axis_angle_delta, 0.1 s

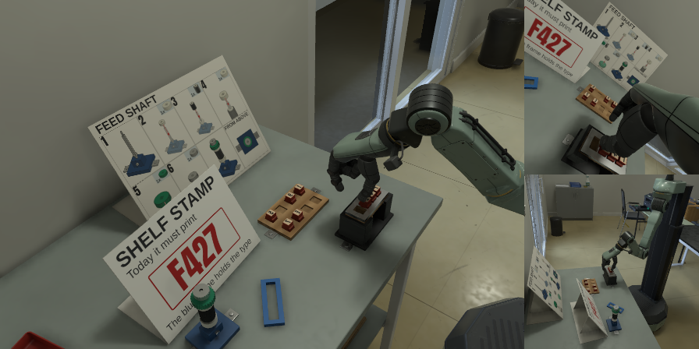R 625 69 120, 0 0 -100, 92 -40 0, 19, tips 19 30 148, 20 84 150, 8 52 84, -13 49 77. Camera 584 774 749, 25 -73 -64, -96 -27 -7

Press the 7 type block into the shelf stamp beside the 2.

position: 5.0 1.3 -0.1; rotation: 0.13 -0.96 0.26 0.1; gripper: 1.9; thumb: 0.0 0.1 0.0; index: 0.0 -0.2 0.0; middle: 0.0 0.0 0.4; ring: 0.0 0.0 0.2
